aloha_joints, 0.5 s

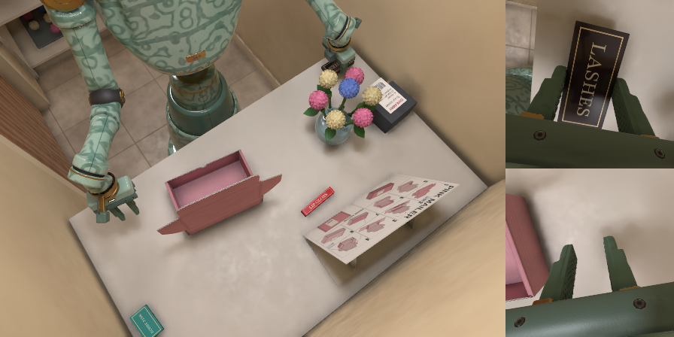R joints 21 5 16 101 56 -133 36, 473 -344 135, 28 4 -96, -1 -100 -5, 30. L joints -19 30 14 117 65 -124 143, 247 452 56, -3 21 -98, 99 15 0, 49. Torso joints 441. Base. Camera 851 -132 1148, -33 14 -94, 42 91 -1
[-0.334, 0.524, 0.246, 2.039, 1.129, -2.172, 2.491, 0.45, 0.367, 0.093, 0.273, 1.768, 0.978, -2.314, 0.630, 0.28, 0.441, 0.000, 0.000, 0.000]

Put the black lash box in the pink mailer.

[-0.420, 0.830, 0.198, 2.181, 1.397, -2.161, 2.742, 0.42, 0.366, 0.093, 0.274, 1.770, 0.980, -2.315, 0.630, 0.28, 0.441, 0.000, 0.000, 0.000]
